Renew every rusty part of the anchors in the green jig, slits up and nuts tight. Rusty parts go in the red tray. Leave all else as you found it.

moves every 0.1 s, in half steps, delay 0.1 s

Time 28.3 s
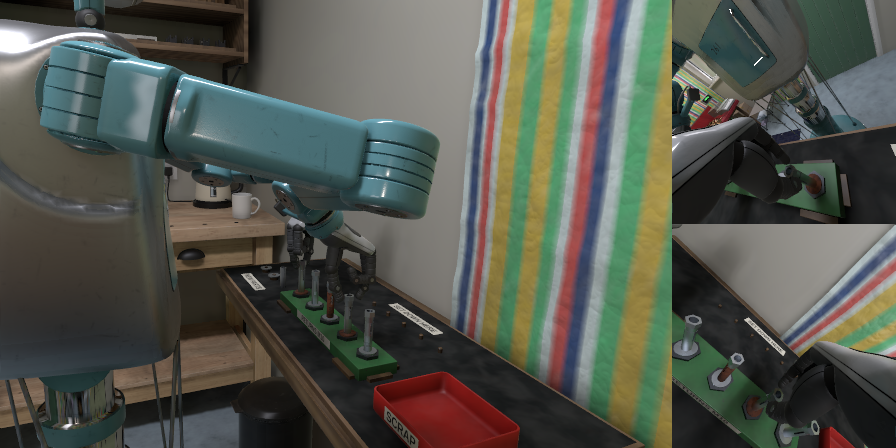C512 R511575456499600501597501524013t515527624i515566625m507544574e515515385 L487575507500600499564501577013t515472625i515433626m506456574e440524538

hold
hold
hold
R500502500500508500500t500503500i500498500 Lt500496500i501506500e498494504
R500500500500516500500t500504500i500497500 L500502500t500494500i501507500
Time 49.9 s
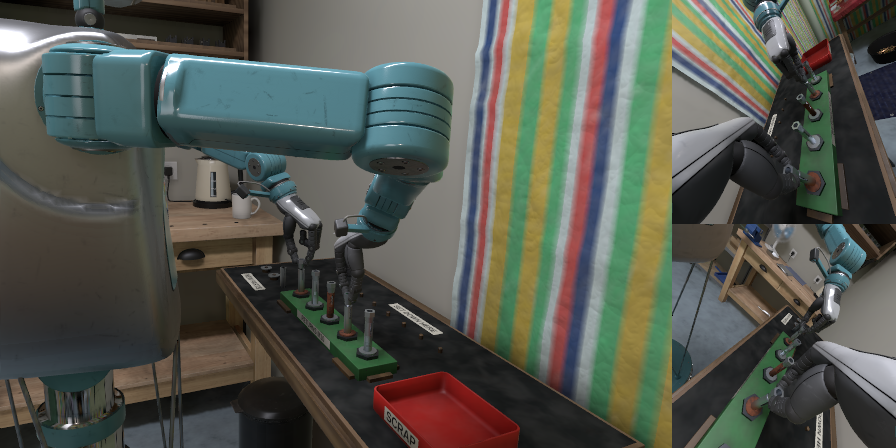C512 R511575457500600500457500590003t516534624i516560625m506544564e517501370 L488575508500600501409500542004t515468624i516442625m507455563e408510559

R498500499498406499500 L500500500501406498500
R498500499500398500500 L502500501499398497500
R498500499500394500500e489510601 L502500501498394499500
R500500500498392499500 L500500500500392500500
R500500500498412499500 L500500500502412501500
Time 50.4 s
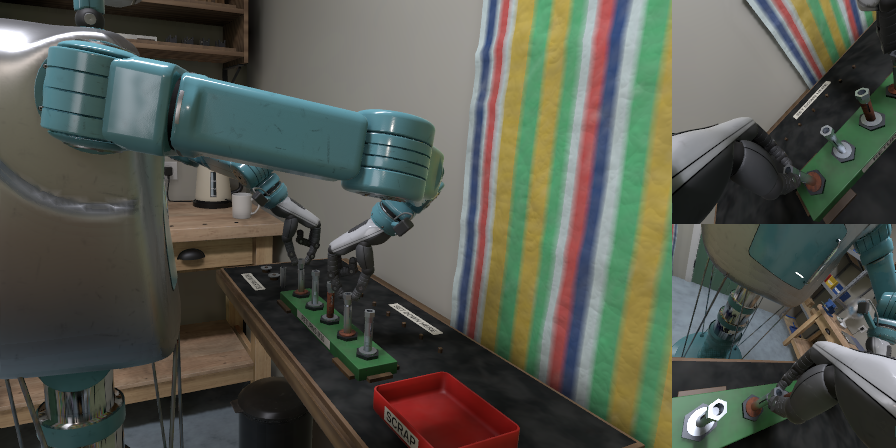C512 R510575457500600501402500518003t516534624i516560625m506545563e514509394 L488575508500600499413500450005t515468624i516442625m507455563e420523551

R501500498498454499500 L500500500502454501500
R501500498499486497500 L498500499502486501500
hold
R500500500
Rt499507499i501492498 Lt501492498i501507498
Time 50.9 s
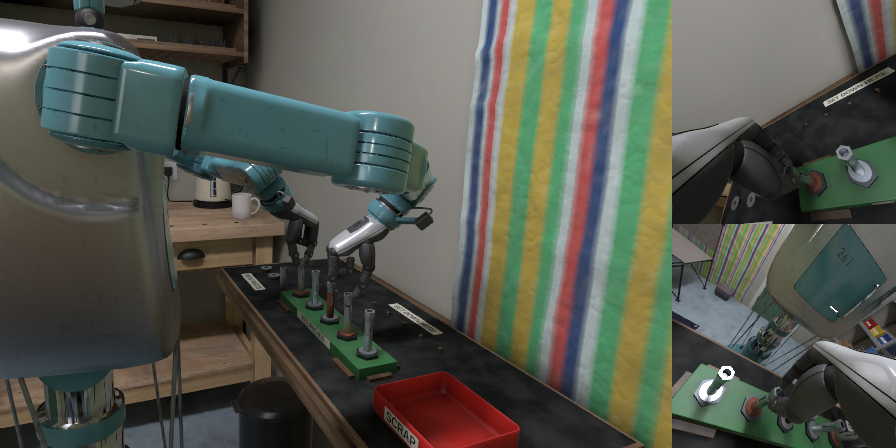C512 R510575456500600500401500487003t516534624i516560625m506545563e513510400 L487575508501600500432501426005t515468624i516442625m507455563e425526547

Rt500502499i501497499 Lt500497499i500502499
R500500500500502500500t500499500i500501500 L500500500500502500500t500501500i500499500
R500500500500506500500 L502500501500506500500i500499500
R500500500500516500500t500499500i499502500 L502500501500516500500t500502500i500498500
R500500500500552500500t500498500i499502500e513494451 L501500498500550500500t501502500i500498500e464474530
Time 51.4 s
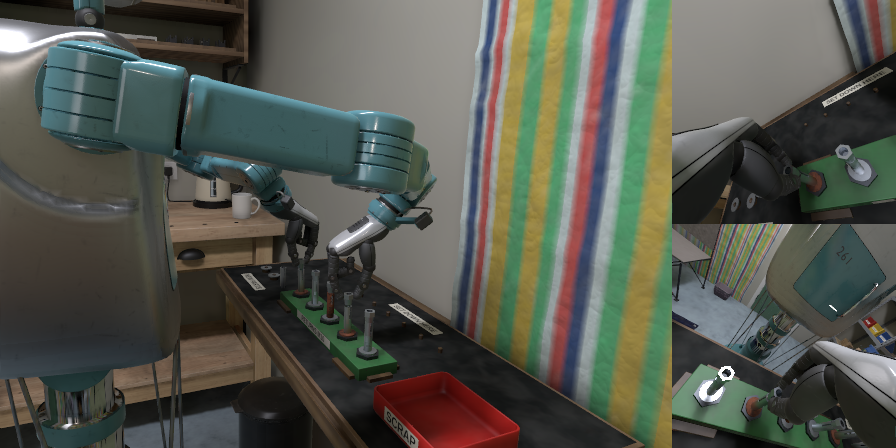C512 R510575456500600500401500489006t515532624i516562625m506545563e513510399 L487575508500600500431501428007t515469625i516440625m507455563e424526548

R500502500500588500500t501497500i500503500 L501500498499586502500t500505500i499495500m500500502
R501500498500606500500t500497500i500503500m500500501 L498500499499604502500t500503500m500499504
R502498501502608501500t500499500e511486399 L498500499498608499500t500501500m500501505
R502498501502602501500 L498500499498602499500i500498500m499502507
R502500501502596501500t500499500m500501503e503462431 L500498500498594499500m499501504e481446518
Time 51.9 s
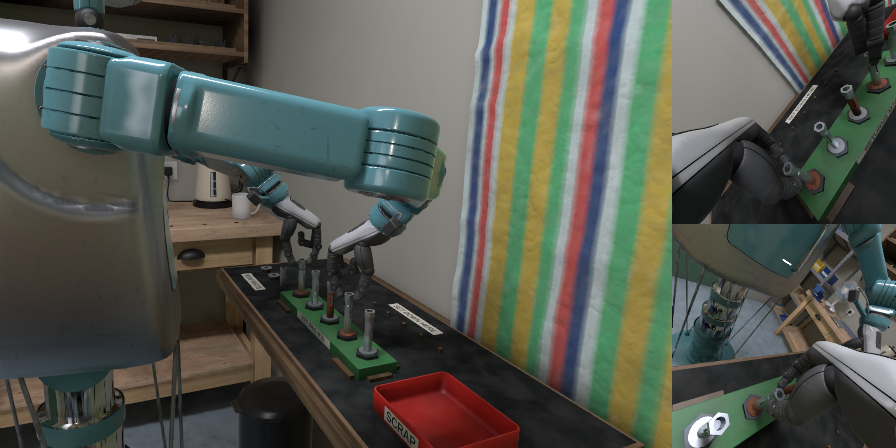C512 R510575457501600499425501566011t516529624i515565625m506545564e517506375 L487575508499600501400499502013t515473625i515435625m507455567e409515558

R500500500502582501500m500501505 L502498501498580499500m499499503
R500498500502564501500m500500505e501452478 L504496502498562499500m500500502
R500498500500554500500t500499500m500499506 L502498501498552499500m500500502
R502500501500550500500m500498504e500446504 L500500500498548499500m500500502
R500500500502550501500m500499504 L500500500500548500500m500500502
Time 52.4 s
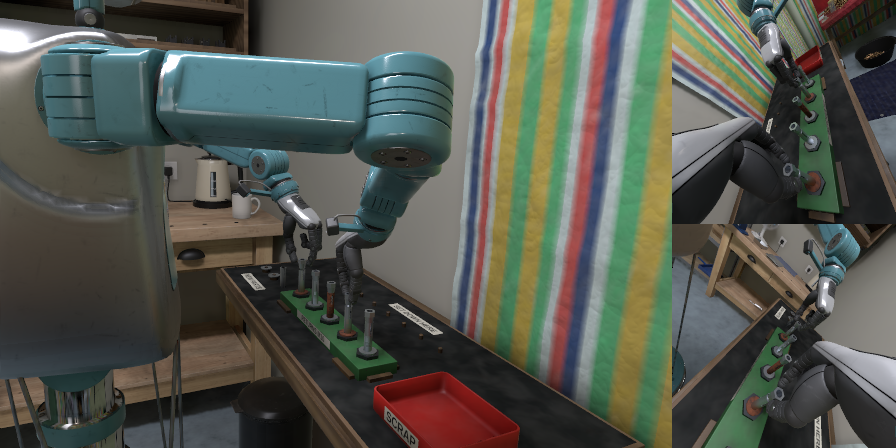C512 R511575456501600499476501597012t515528624i515566626m506545569e517496369 L487575508500600500418500557013t515473625i515433625m506456572e409508559

R498500499502552501500m500500502 L500500500500552500500
R498500499500554500500m500500502 L501500498500554500500m500500502
R502500501500556500500 L499500497500554500500m500500501
R504500502500562500500 L500500500500560500500
R504500502500582500500e500546515 L500500500500580500500
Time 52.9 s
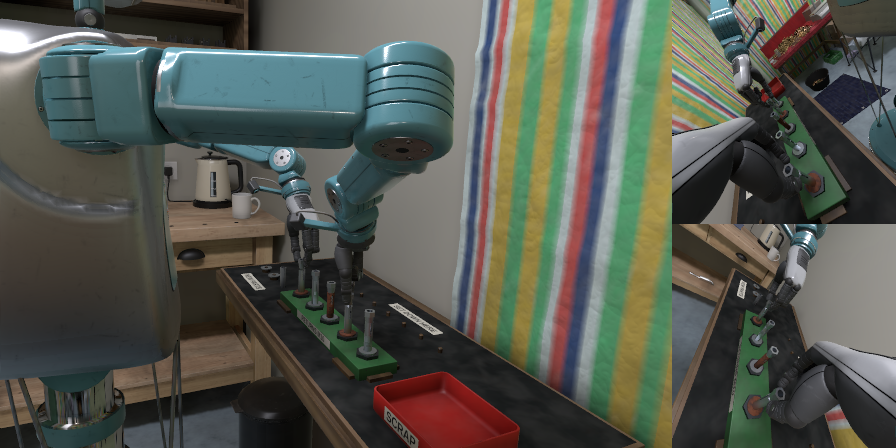C512 R510575456500600499523501597011t515528624i515566626m506543574e517497367 L488575508500600500452500588013t515473625i515433625m506456574e415509557

R502498501503600499500 L500500500500598500500
R502498501503608499500e500542564 L498500499500606500500
R501500498500610500500 L498500499500608500500
R500500500500610500500e489538592 L500500500500608500500
R498500499500596500500 L502500501503594499500
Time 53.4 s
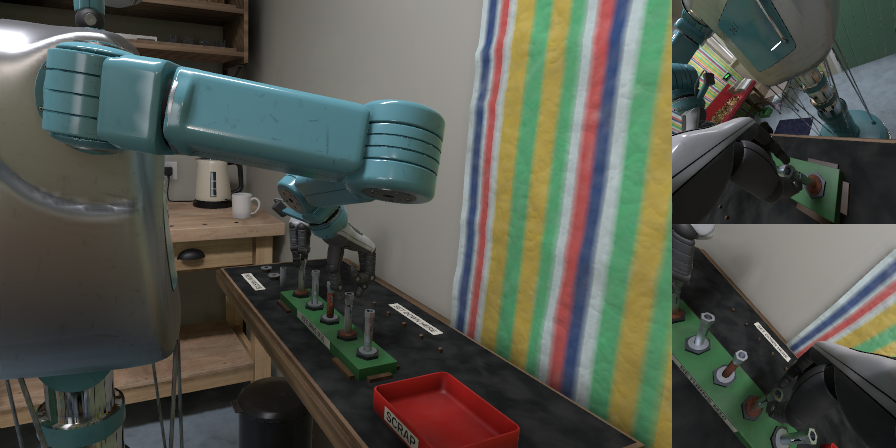C512 R511575456499600500594501535011t515528624i515566626m506543574e516511384 L487574508500600499545501589013t515473625i515433625m506456574e438513544

R496500498498556499500 L502500501503554499500
L499500502502518501500
R499500502498502499500
hold
R500502500t500503501i500496500 Lt500496500i500504500
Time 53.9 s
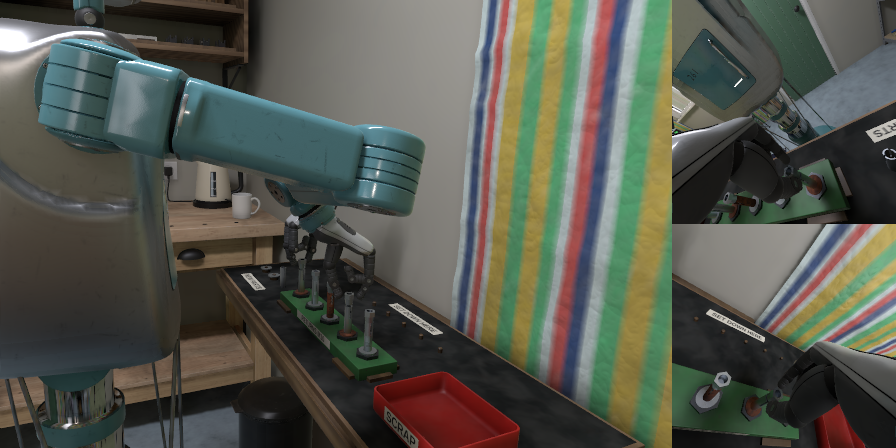C512 R511574456500600500600500501011t515528624i515566626m506543574e514514390 L487574508499600499572501569013t515473625i515433625m506456574e442512540

Ri500495500 L500502500501502498500t500495500i500505500
Rt500504500i500494500 Lt499495500i500505500
R500500500500498500500t500506500i501494500 L500500500500498500500t499495500i500506500
R500500500500496500500t500506500i501494500 L500500500500496500500t500495500i501506500
R500500500500490500500t500502499i501497499 L500500500500492500500t500499499i500502499
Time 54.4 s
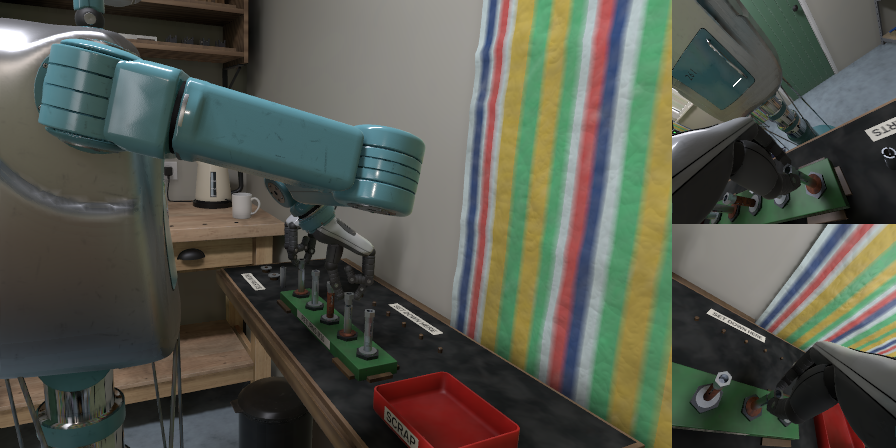C512 R511575456500600500600500502005t515532625i515561626m506543574e514514390 L487574508500600499572500569005t515468625i515439626m506456574e442512540

R500500500500476500500t500505498i501494498m500500499 L500500500500476500500t501495498i501505498m500500499
R502500501500440500500t500509496i501490496m500500497e512474450 L500502500500440500500t501490497i501508497m500500497e463498534
R502500501500408500500t500511496i501489496 L500500500500410500500t502488497i502510497
R500500500500394500500i502489496m500500497e509462412 L500500500500396500500m500500497
R498500499500392500500m500500497 L502500501500392500500m500500497
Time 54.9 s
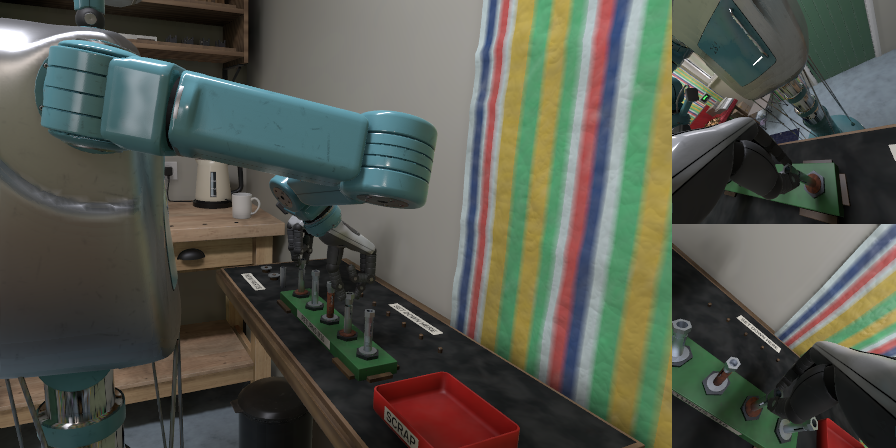C512 R511575456500600499591500541003t516533624i516559625m506543572e516509380 L487575508500600500539500592003t515467624i516440625m506456572e434512547

R498500499499390502500m500500497e501450439 L502500501500392500500i501510497m500500497e416488545
R500500500499398502500m500500497 L500500500498400499500m500500497
R500498500502422501500e501442494 L500498500498424499500
R500498500502446501500t501511497m500500497 L500500500498446499500m500500497
R500500500500456500500 L502500501500456500500
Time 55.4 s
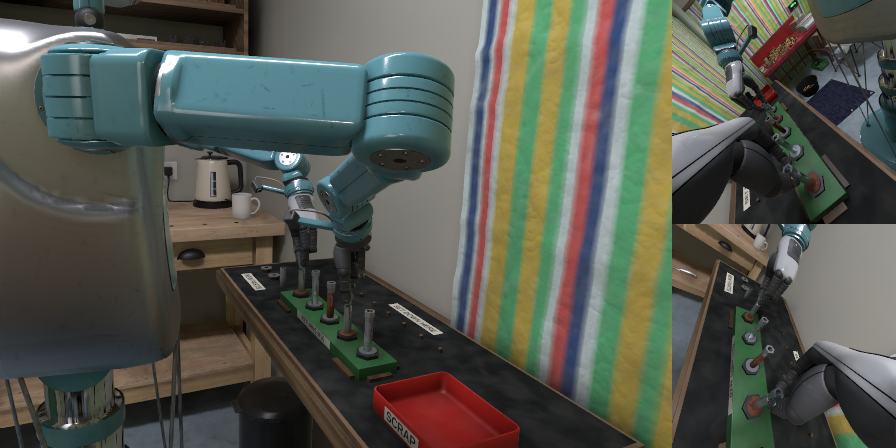C512 R510575456500600499524501597003t516533624i516559625m506544568e517497368 L487575508500600500453500588003t515466624i516440625m506456568e415510557

R500500500499456502500 L499500502500458500500
R502500501500456500500m500501497e499470526 L499500502500458500500m500500497
R504500502501456498500e502520501 L500500500500456500500
R499500502500454500500e503558484 L500500500500454500500
R498500499499452502500e500570485 L500500500500454500500
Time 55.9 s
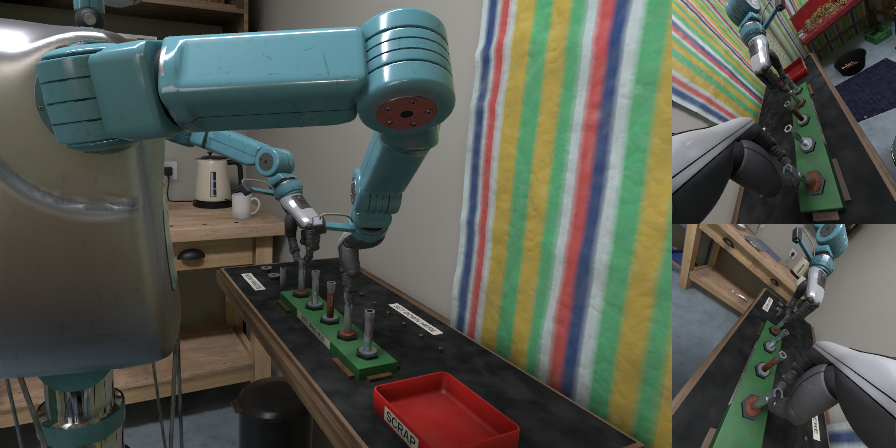C512 R511575457501600500480500598004t516533624i516559625m507545563e517494371 L488575508500600500420500560003t515466624i516440625m506456564e409508559

R498500499500452500500e498566495 L500500500500454500500
R498500499500440500500 L498502499500442500500
R498500499498422499500 L500502500500422500500
R498500499500406500500 L501500503500408500500
R498500499500398500500 L501500503500398500500
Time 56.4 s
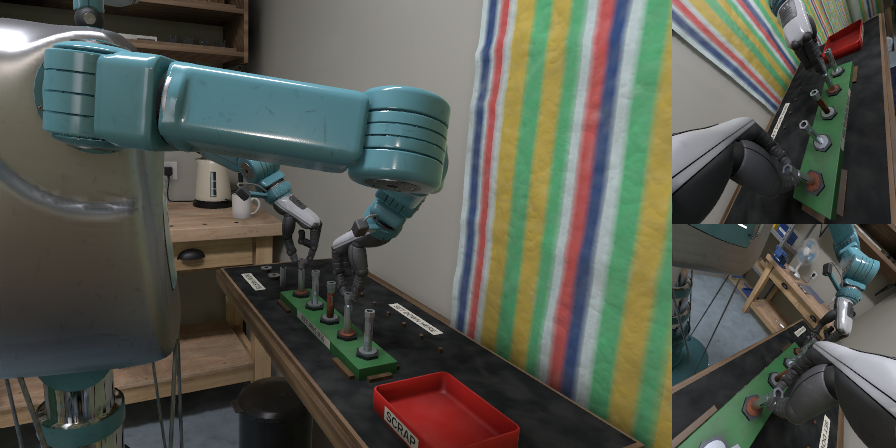C512 R510575456500600499436501577004t516533624i516559625m507545563e517506374 L487575508500600500401500516003t515466624i516440625m506456563e409512558

R498500499498392499500e489510601 L502500501500394500500
R500500500499390497500 L500500500501392498500
R500500500498408499500 L500500500503408499500
R501500498498448499500 L498500499502448501500
R501500498
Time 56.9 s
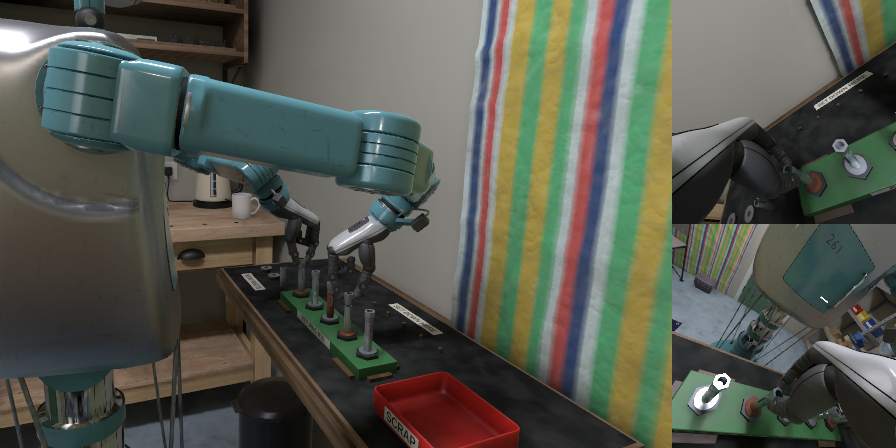C512 R510575457499600500400499495004t516533624i516559625m507545563e513510397 L488574508501600500427501431003t515466624i516440625m506456563e424524549

hold
hold
Rt501507498i501494498 L502502501500502500500t502494498i501506498
R500500500500502500500t500501500i500499500 Lt500499500i500501500e501492503
R500500500500506500500t500499500i500501500 L500500500500506500500t500501500i500499500
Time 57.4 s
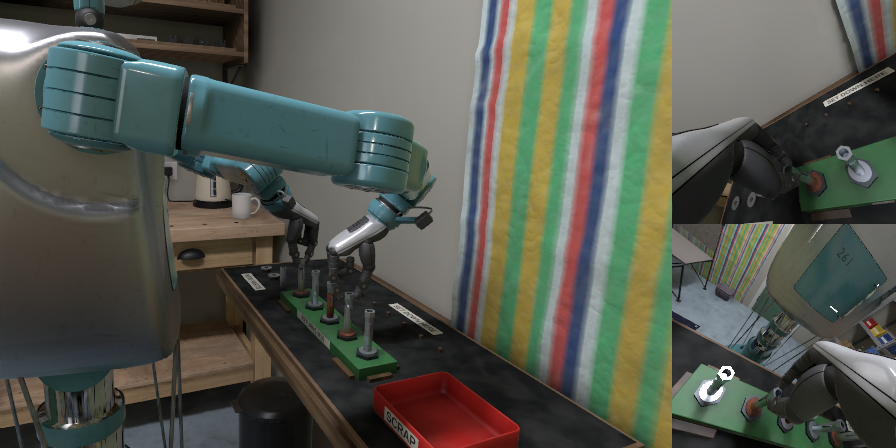C512 R510575456500600500401500487004t516532624i516559625m507545563e513509399 L488574508500600500432501427004t515467624i516440625m506456563e425525548

R500500500500518500500t500498500i500501500e505494485 L500500500500516500500t500501500i500498500
R500500500500550500500t500498500i500502500 L500502500500552500500t500502500i500498500
R502500501501584498500t500498500i500502500 L500500500499588502500t500502500i500497500
R501500498500602500500t500497500i500503500e518494398 L498500499499606502500t500505500i499496500m500500502
R501500498502606501500 L499498497498608499500t500504500m500500504e435452536
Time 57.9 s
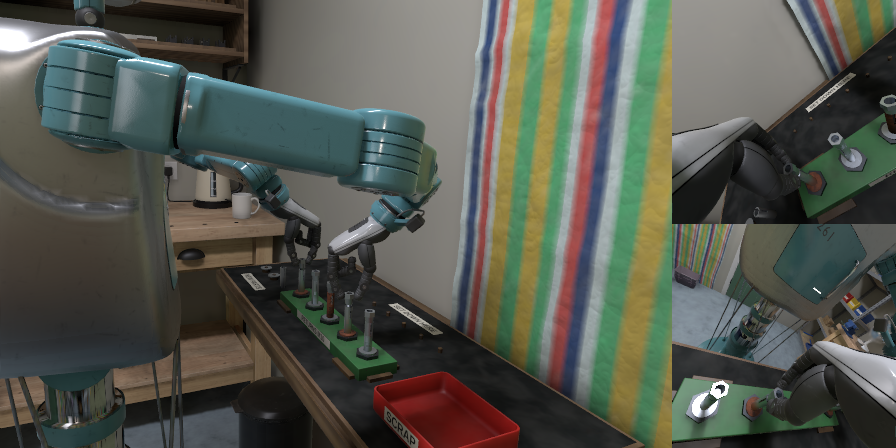C512 R510575457501600499405501532009t516529624i516562626m507545563e516509385 L488575508499600501407499464008t515470625i516437626m506456563e414518555

R502500501502598501500i499503500m500500501 L501498498498600499500t500502500m500502506
R502498501502588501500m500499505 L500498500498592499500m500501507e480450515
R500500500502578501500i499502500m500498507e501458454 L500500500498580499500
R500500500502566501500m500500504 L504498502498568499500m500499504
R502500501500558500500m500500502 L502498501498560499500m500500502
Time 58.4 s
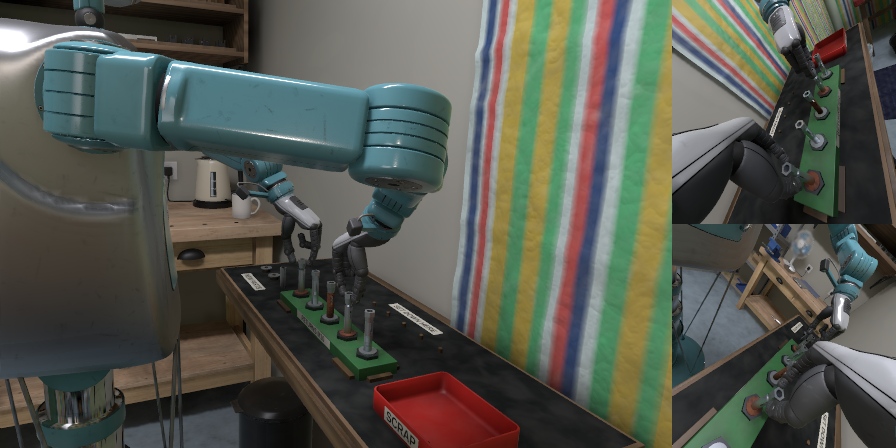C512 R510575456501600499453501588012t516527624i515565626m507543567e517502370 L487575508500600501408499540012t515473625i515434626m507457571e409508559

R502500501500556500500m500500502 L502498501498558499500m500500502
R498498499502558501500m500500502e499480493 L500500500500560500500m500499502
R496498498502560501500m500500502 L500500500500562500500e522522490
R500500500500560500500m500500502 L499498497500562500500e524536487
R504500502500566500500m500500502 L499500497500566500500
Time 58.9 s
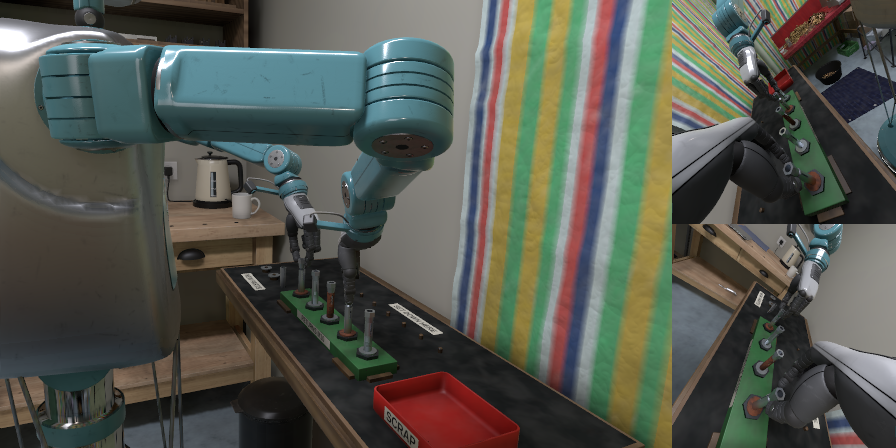C512 R510575456500600499504501600012t516527624i515566626m507543570e517496367 L488574508500600500443500582012t515472625i515434626m507456574e414508558

R504500502500582500500m500500502 L498500499500584500500
R504498502503598499500m500500502 L500500500500600500500
R502498501503606499500e499548555 L501500498500608500500e588504452
R502500501503608499500m499501502 L500500500500610500500
R500500500500608500500e493538589 L499500502500610500500e586488442
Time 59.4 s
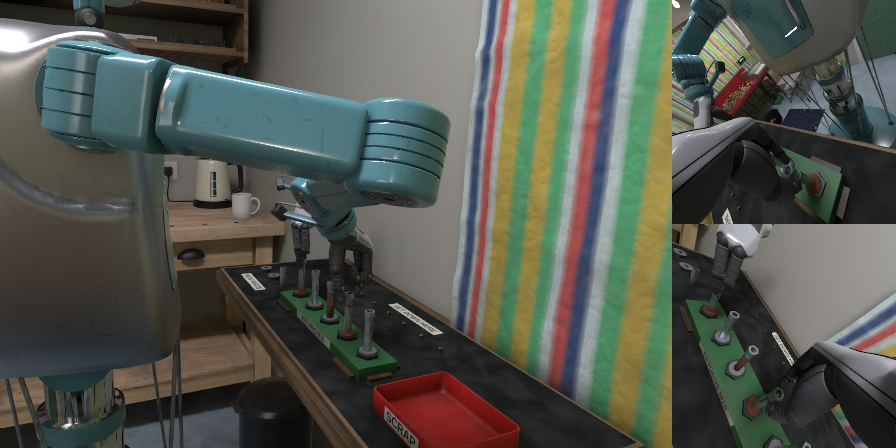C512 R511574456499600500580501561012t516527624i515566626m507543573e516511376 L487574508500600499529501596012t515472625i515434626m507456574e434513547

R498500499498598499500 L499500502502600501500
R498500499498558499500 L500500500503560499500
R498502499498520499500 L500500500503522499500
hold
hold
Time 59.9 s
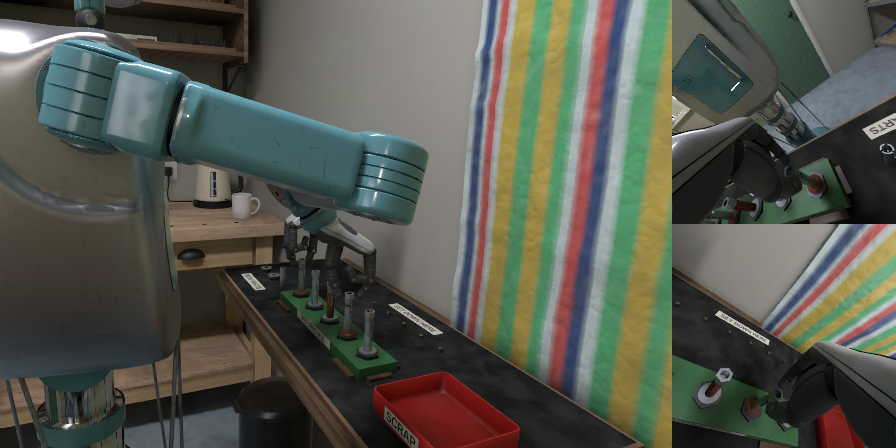C512 R511574456500600500600500509013t516527624i515566626m506544575e514516387 L487574508500600499576501565012t515472625i515434626m507456574e443512540

hold
Ri500499500 Lt500498500i500502500
Rt499505500i500494500 L500500500500496500500t500494500i500506500
L500502500500494500500
R500500500500498500500i500494500 L499502502500494500500t500494500i501507500
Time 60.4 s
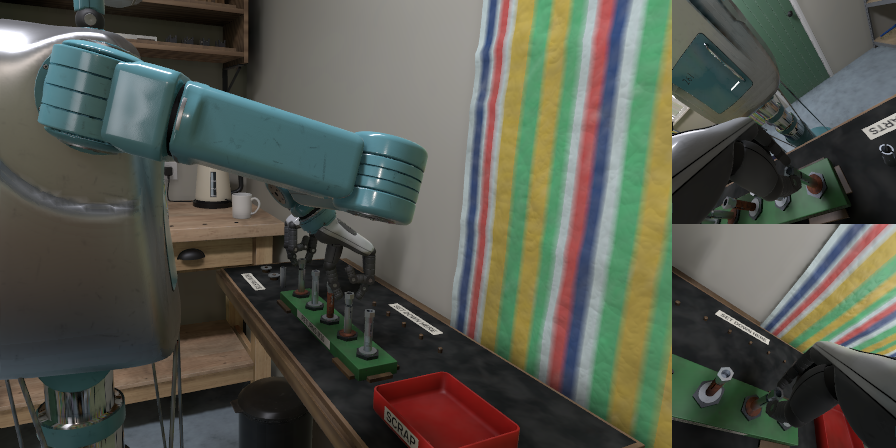C512 R511575456500600500600500509009t515529624i515563626m506544575e514516387 L487574508500600500575500566008t515469625i515437626m507456574e443512540

R500500500500494500500t500504500i501494500 L500500500500494500500t500494500i501507500
R500500500500492500500t500499500i500498500 L500500500500490500500t501497499i501504499
R500500500500482500500t501504499i501495498m500500499 L500500500500482500500t501493497i501507497m500500498e491494509
R502500501500450500500t501508498i501491497m500500497 L500502500500448500500t502489496i502511496m500500497
R502500501500416500500t501511497i502490496e512466426 L500500500500414500500t501488496m500500497
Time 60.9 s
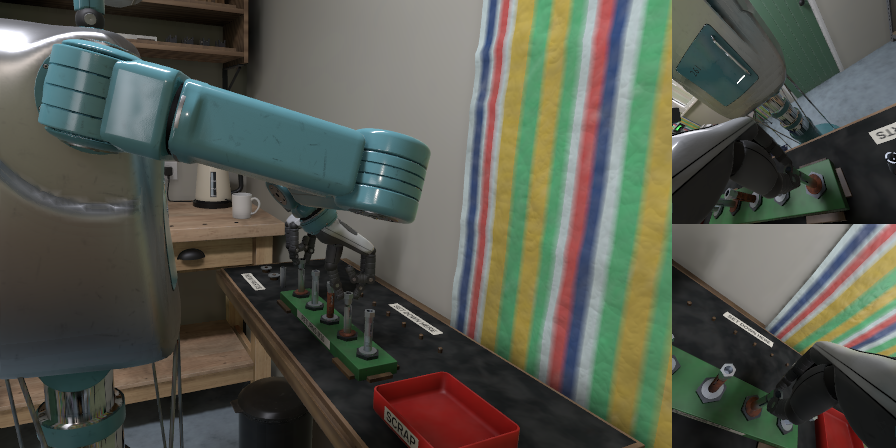C512 R511575456500600500596500528005t516531624i516559626m506544574e515514383 L487574508500600500560500580004t515467624i516441626m507456573e439512543

R498500499500398500500m500500497 L500500500500396500500m500500497
R498500499500394500500t500512497i502490497m500500497e504456423 L500500500500392500500i501511496m500500497e416496554
R500500500499394502500m500500497 L502500501500394500500t502489497m500500497
R500500500499400502500t500511497m500500497 L502500501498398499500t503489497m500500497
R500500500502418501500e502438495 L500498500498416499500
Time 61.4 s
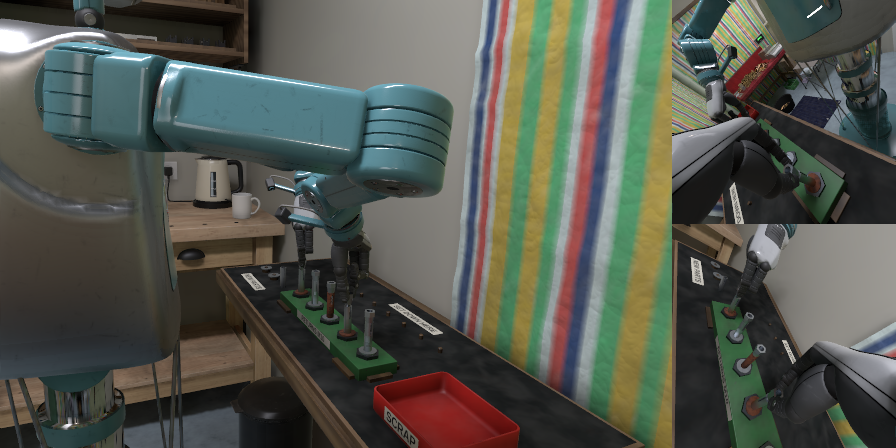C512 R510575456500600499542501591004t516533624i516559626m506544569e516505368 L488574508499600501478499598003t514467624i516441625m507456569e423511554

R500500500502436501500i501488496m500500497 L499500502498434499500m500500497e459478519
R500500500499446502500 L501500503501444498500
R502500501500450500500m500500497e501478518 L500500500501448498500m500500497
R502500501500448500500e500526500 L498500499500446500500e477498507
R500500500500442500500m500500497e500564491 L498500499499442502500i502510497m500500497
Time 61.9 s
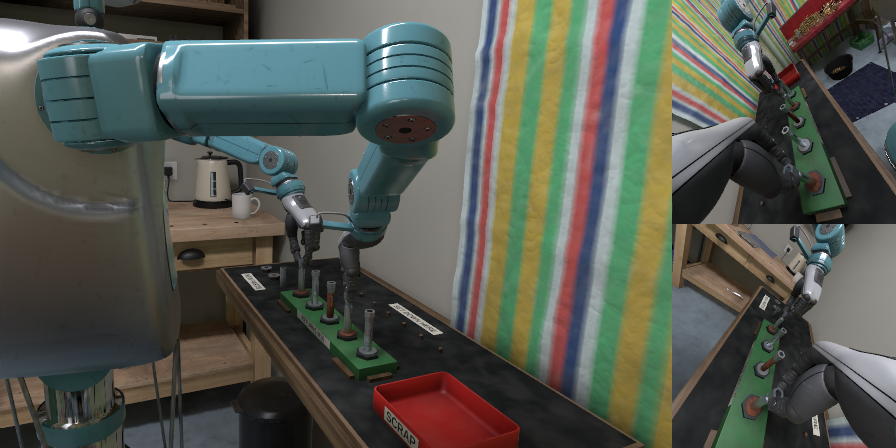C512 R511574457500600499482501598004t515533624i516559626m506545565e517494369 L487574508500600501425500566004t515467624i516441625m507456565e411507559

R498500499500440500500e497576497 L500500500500440500500
R498500499500436500500e496568514 L500500500500436500500
R498500499500426500500 L500502500500426500500
R497500501500416500500 L501500503500414500500
R497502501500406500500 L501500503501404498500
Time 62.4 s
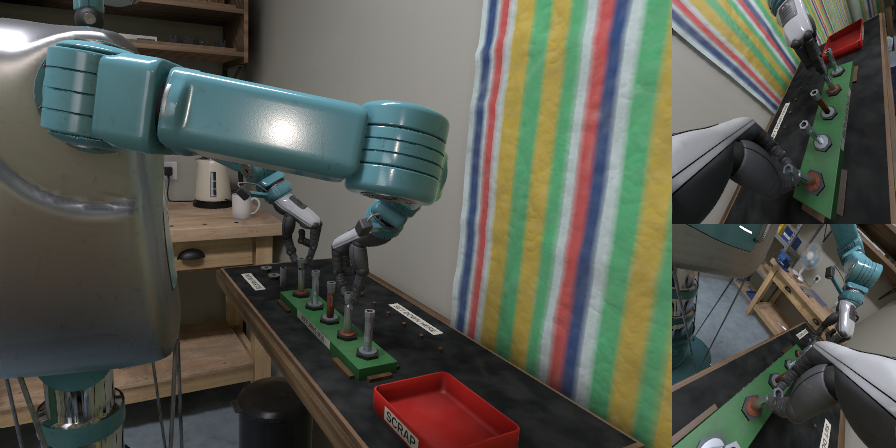C512 R510574456500600500433500574004t515533624i516559626m506545563e516508372 L487574508499600500401499516003t515467624i516441626m507456563e409510559

R498502499498398499500e493508593 L502500501501396498500
R501500498499394497500 L502500501500392500500
R501500498499396497500 L502500501500394500500
R500500500498430499500 L500500500502426501500
R500500500498470499500 L498500499
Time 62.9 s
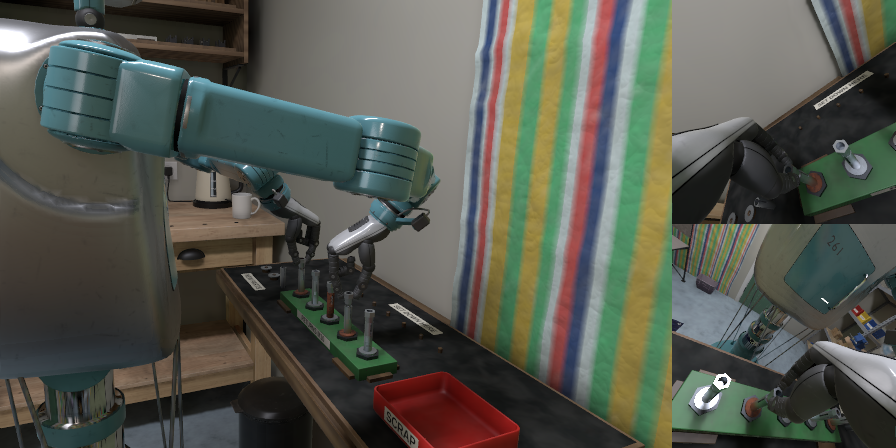C512 R510574457499600500400499490004t515533624i516559626m506545563e513511398 L488574508500600500430500428003t515467624i516441626m507456563e425524549

L498500499502494501500
hold
Rt500509498i502490497 Lt503490497i501509497m500499500
Rt500504499i501496499 Lt501496499i500504499
R500500500501502498500t500499500i500501500 L500500500500502500500t500501500i500499500m500501500
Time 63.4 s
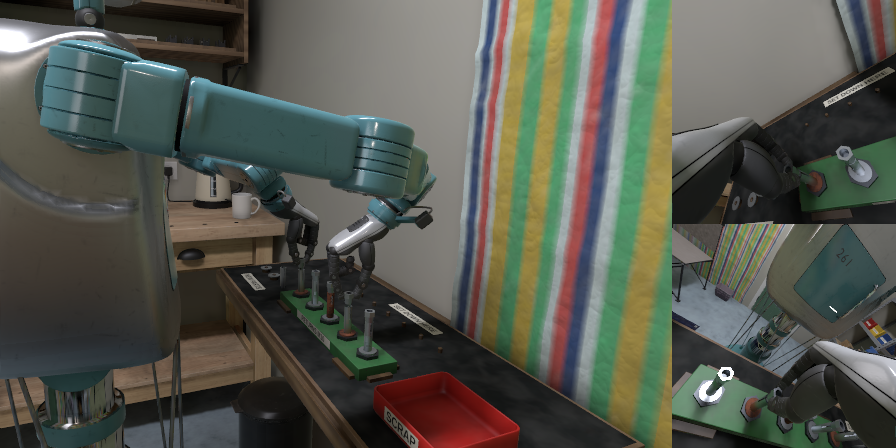C512 R510574456500600500401500487004t515533625i516559626m506545563e513511399 L487574508500600501432501426004t515467624i516441626m507455562e426524548

R500500500501506498500e504492495 L500500500500506500500i500499500m500501500
R501500498500512500500t500498500i499502500 L500500500500512500500t500502500i500498500
R500502500500544500500t500498500i499502500 L500500500500544500500t500502500i500498500
R502502501500580500500t500496500i499505500m500500501 L500502500499582502500t500505500i500495500m500500501e439462543
R500500500500602500500t500496500i500506500m500499505 L500500500499602502500t500504500i499495500m500501505
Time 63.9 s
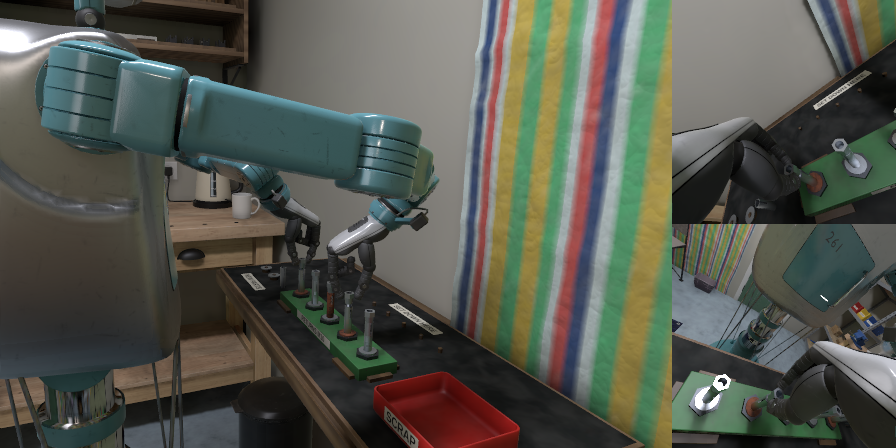C512 R510575457501600500401501510008t515530625i515562626m506545563e514510395 L488574508500600501417500444008t515470625i516438626m507456563e423523550

R500498500502606501500t500498500i500504500m500499504e511490398 L501498498498608499500t500502500m500501506
R502498501502600501500m500499507 L499500497498602499500m499500506
R503498499502590501500m500500505 L498500499498592499500m499500507e475450517
R502500501502582501500m500500505e502462448 L500498500498584499500
R502500501502570501500 L504498502498570499500m500500502
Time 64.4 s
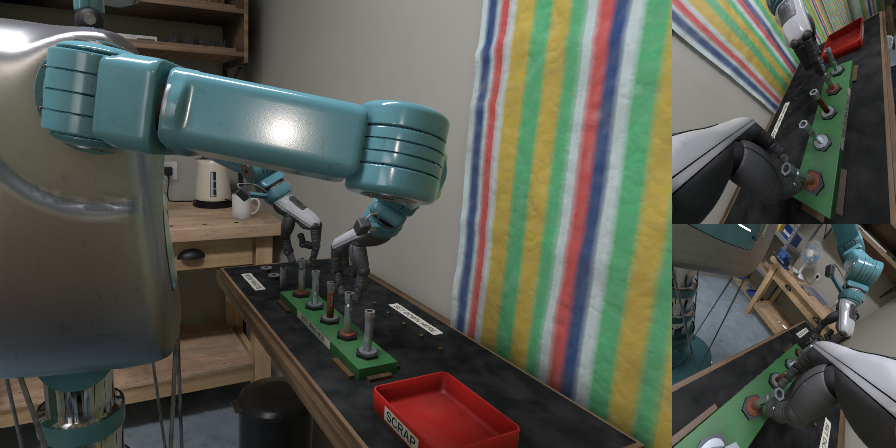C512 R511574457501600499452501588013t515527625i515567626m506543572e517505370 L487574508500600501407499538012t515473625i515433626m506457572e409508559

R500500500502562501500m500500502 L501498503498560499500m500499502
R500500500502558501500e500460489 L502500501498558499500
R498500499500556500500 L500500500500558500500
R498500499499558502500 L501500498500560500500e522522490
R500500500502560501500 L499498497500562500500e524538487
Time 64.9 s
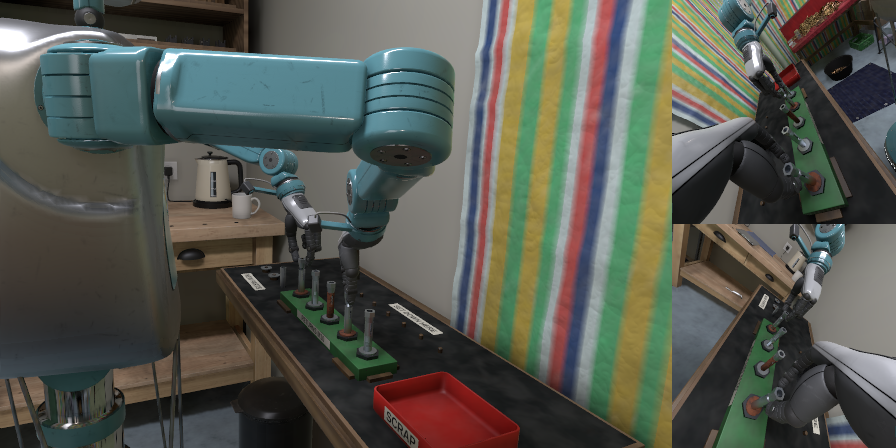C512 R510575456500600499498501600013t515527625i515567626m506543573e517497367 L488574508500600500436500577013t515473625i515433626m506456574e412505559

R502500501502562501500 L499500497500564500500
R502500501500576500500 L498500499500576500500
R504498500500596500500e499546530 L500500500500594500500
R504498502501606498500 L500500500500606500500
R502498501501608498500 L500500500500610500500e590500446
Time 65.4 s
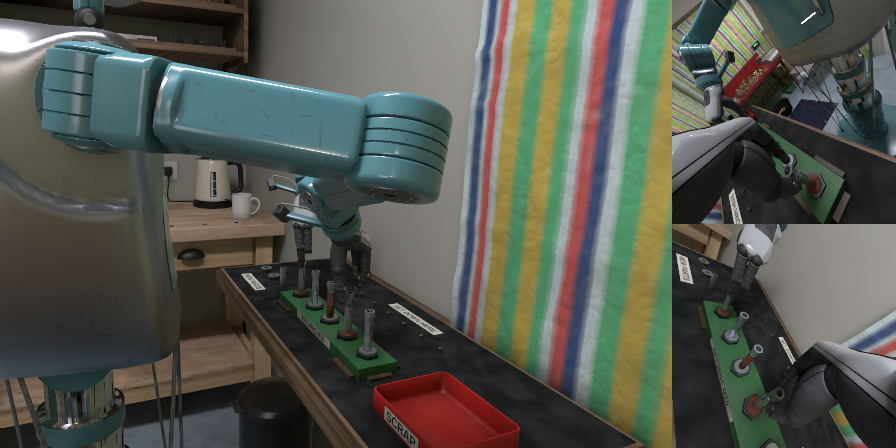C512 R511574456499600499564501577013t515527625i515567626m506543574e516506368 L487574508500600499503501600013t515473625i515433626m506456574e423513553

R500500500501608498500 L500500500502610501500
R498500499501606498500e486536593 L500500500503606499500e579482442
R498502499498574499500 L499500502502574501500
L501498503502532501500
R498500499498506499500
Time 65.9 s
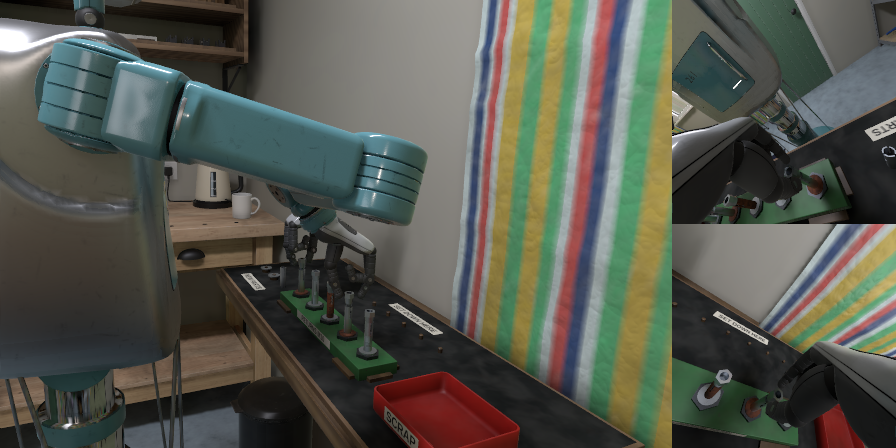C512 R511574456500600500600500505013t515527625i515567626m506543574e514516388 L487574508499600499576501565013t515473625i515433626m506456574e444511539

R498500499500500500500
Rt500503500i500496500 L500502500t500498500i500504500
Rt500506500i500493500 L500502500500496500500t500494500i500507500
Ri500492500 L500502500500494500500i500507500
Rt500505500i501492500m500500501 L499500502500494500500t500495500i501508500
